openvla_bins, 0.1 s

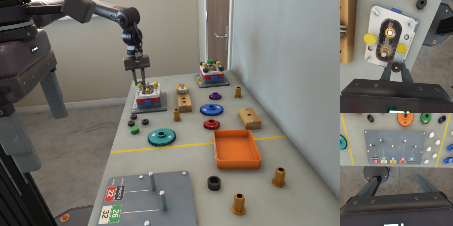R -165 25 305, 9 87 49, 14 48 -87, 110. L -139 -142 1064, 9 87 48, -97 19 -16, 25. Base. Camera 470, -9 -87 -49

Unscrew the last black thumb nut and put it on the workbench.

128 128 128 128 128 128 255 128 128 128 124 88 105 35 128 128 128
